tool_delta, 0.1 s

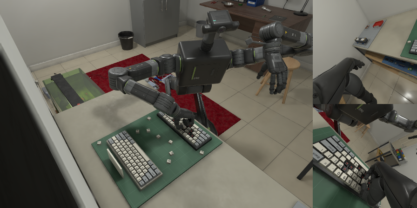R 124 713 650, 14 97 -18, 80 0 60, 4, tips 17 33 106, 18 59 108, 7 44 69, -10 41 61, -21 41 55. L 481 511 724, 0 100 0, -13 0 99, 96, tips 15 12 123, 21 -106 124, 4 -106 125, -13 -107 122, -28 -104 102. Base. Camera 754, -1 65 76, 100 2 0

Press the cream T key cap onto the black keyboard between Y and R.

R500499506500502500497t500502499i500497499m500500500r500500500l500500500 L500500500 B500500500
